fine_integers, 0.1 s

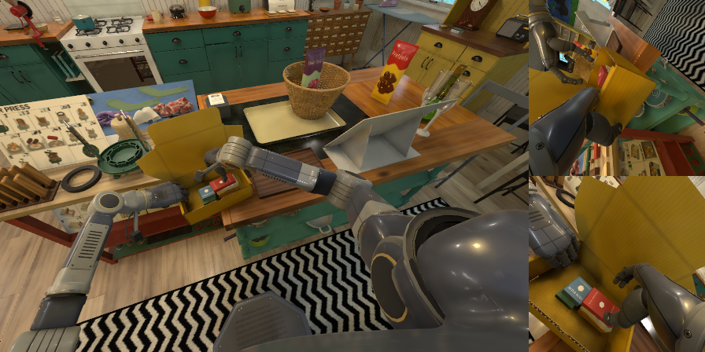R 569 14 114, 12 2 -99, 90 43 12, 58, tips 15 10 125, 24 83 126, 6 83 126, -10 40 65, -22 39 59. L 550 171 23, 43 -13 -90, -8 98 -18, 3, tips 11 -37 121, 20 -56 124, 4 -55 126, -13 -55 122, -29 -56 110. Base. Head -17 51. Camera 107 -21 637, 60 -18 -78, -29 -96 0
56851,1364,11368,16258,25770,1311,5827,1499,970,12461,2418,8297,12554,597,8296,12556,-987,3981,6550,-2155,3879,5942,55031,17112,2334,-1637,26964,-2146,345,1097,-3693,12126,1962,-5593,12376,449,-5483,12635,-1303,-5507,12162,-2917,-5605,11009,0,0,0,-2931,8956

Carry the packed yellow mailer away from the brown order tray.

57029,388,11409,14112,26597,1552,5821,1486,971,12462,2417,8316,12555,593,8244,12551,-990,3985,6567,-2128,3869,5949,55029,17087,2381,-1657,26950,-2187,0,1211,-5881,11136,1970,-4290,11779,490,-4769,12320,-1206,-5114,11974,-2787,-5419,10902,-4,18,1,-2928,8955
